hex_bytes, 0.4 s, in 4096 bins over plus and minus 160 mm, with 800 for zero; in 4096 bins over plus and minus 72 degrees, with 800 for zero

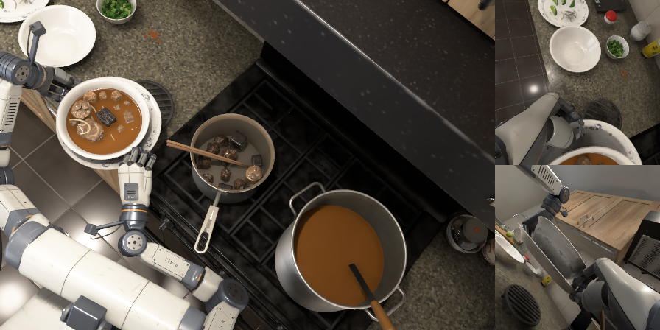R -122 1111 430, 14 52 84, -19 -82 54, 0, tips 16 40 124, 22 53 125, 5 53 124, -13 49 122, -28 51 109. L -273 1109 610, 80 60 0, 51 -68 -52, 0, tips 15 -40 123, 21 -54 125, 3 -51 124, -12 -51 122, -28 -49 109. Camera 1300, 13 93 35, 99 -14 0

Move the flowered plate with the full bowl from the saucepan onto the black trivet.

8666938E5800800800FFF8008008008008008008008008008008008008008008007486C8910800800800FFF800800800800800800800800800800800800800800800
